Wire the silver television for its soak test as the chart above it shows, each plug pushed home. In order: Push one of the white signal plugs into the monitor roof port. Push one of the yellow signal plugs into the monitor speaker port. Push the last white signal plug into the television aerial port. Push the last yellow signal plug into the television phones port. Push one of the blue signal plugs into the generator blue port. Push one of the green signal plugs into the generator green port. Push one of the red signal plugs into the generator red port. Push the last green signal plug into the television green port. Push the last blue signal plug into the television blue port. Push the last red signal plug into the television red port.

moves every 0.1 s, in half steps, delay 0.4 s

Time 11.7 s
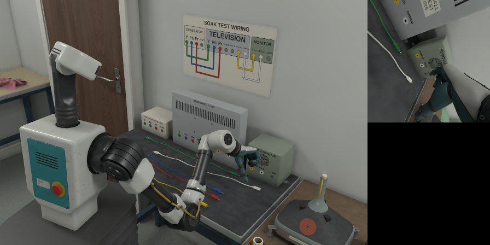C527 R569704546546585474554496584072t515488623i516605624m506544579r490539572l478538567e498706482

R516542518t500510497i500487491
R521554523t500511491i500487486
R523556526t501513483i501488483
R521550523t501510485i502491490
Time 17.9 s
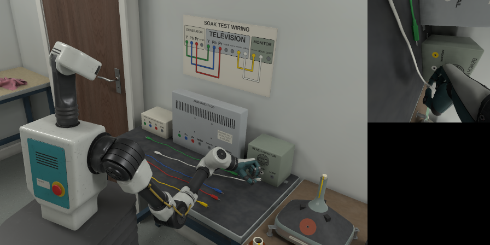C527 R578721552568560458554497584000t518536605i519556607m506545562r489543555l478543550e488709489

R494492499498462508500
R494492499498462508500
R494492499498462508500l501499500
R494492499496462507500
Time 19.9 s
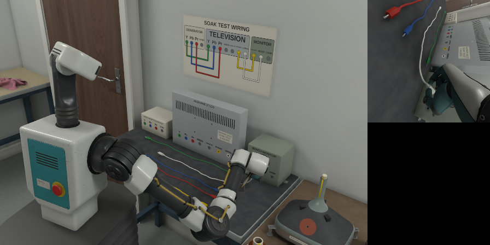C527 R575718555550578539434504575000t517537605i519556607m506546562r490543556l478542551e521689459

R509512516500484502500t502512495r500500499
R503504507500492502500t502510496i502489493
R500498502m500500501l501499501
Rr500500501
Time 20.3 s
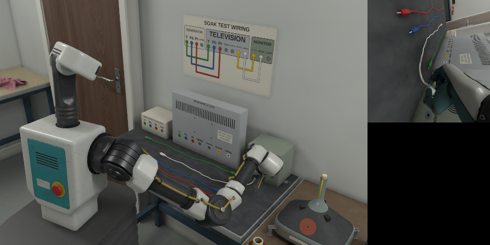C527 R578722559538580546421502561000t517536605i519556607m506546562r490543555l478542550e522687471

hold
hold
hold
R500496502507510497500
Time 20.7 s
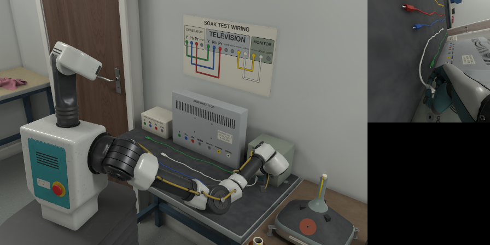C527 R579724562533581549417501555000t517536606i521556607m506545562r490543555l478543550e522685478

R501496504512520494500
R502498502515524495500
R501496504515522495500
R500496502511514496500
R498496502
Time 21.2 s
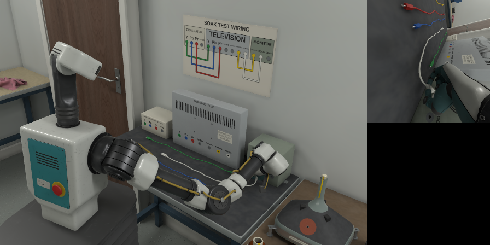C527 R579724562535580549418500558000t517536606i521556607m506546562r490543556l478542551e522685477

Rt503511495
hold
R498496500
R502498502
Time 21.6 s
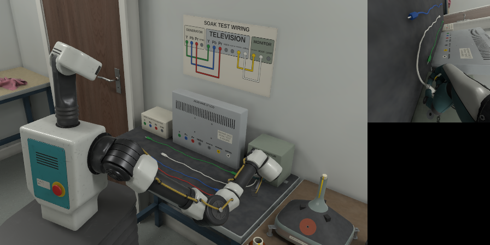C527 R580724563545574551428497569000t517535606i521556607m506546562r490543556l478542551e520690469

R505498507
R506496510
R504496509
R503494505
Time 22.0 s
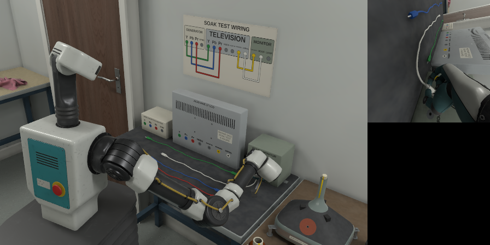C527 R581724563545574551428497569000t517535606i521556607m506546562r490543556l478542551e520689470

Rt503514493i501487492
R502494502t503516491i501485490
R502492502t503519489i502483488
R502486502t504521488i504482487
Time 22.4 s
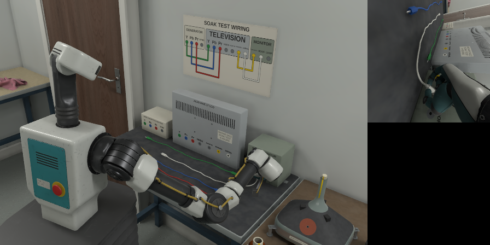C527 R582724565545574551428497569000t518535606i521555607m506546562r490543556l478542551e520689473

R502482502t505522486i505480484
R502478502502500498500t505523486i505479484
R499476504
R501476504503502497500
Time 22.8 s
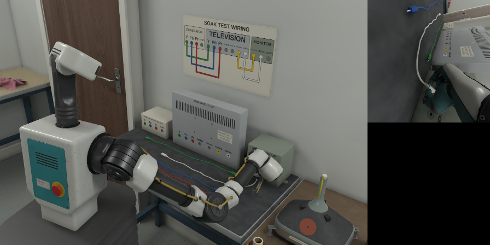C527 R582724565545574551427497569000t518536605i519556607m506546562r490543556l478542551e520689473

hold
R505482503
Rt503521487i506478482
R506484501
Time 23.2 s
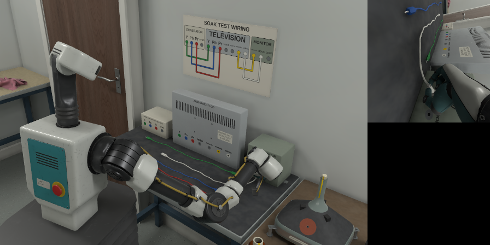C527 R581723565544574551427496568000t519537605i519556607m506546562r490543556l478542551e520689473

hold
hold
hold
hold
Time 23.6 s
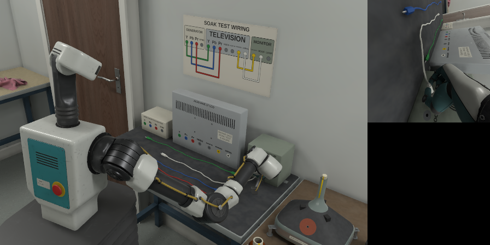C527 R581723566545574551427497569000t520537605i519556608m506546562r490543556l478542551e520689473

hold
hold
hold
Rt502521488i506477481
